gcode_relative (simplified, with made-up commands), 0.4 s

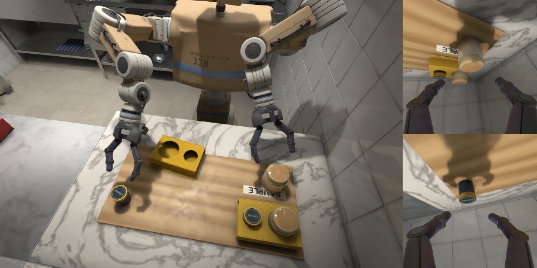R 648 -207 128, 72 -8 -69, 26 95 16, 72, tips 0 -45 146, 0 44 147. L 514 240 143, 61 37 -70, -45 89 7, 98, tips 0 58 146, 0 -57 147. Base. Camera 883 75 662, -61 -11 -78, -17 98 0

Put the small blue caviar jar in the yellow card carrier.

T1 G91 G1 X3.8 Y0.2 Z-3.1 A-7.1 B0.4 C1.9 S72.7
T2 G91 G1 X0.9 Y5.6 Z-3.1 A-2.4 B-2.0 C3.9 S98.2
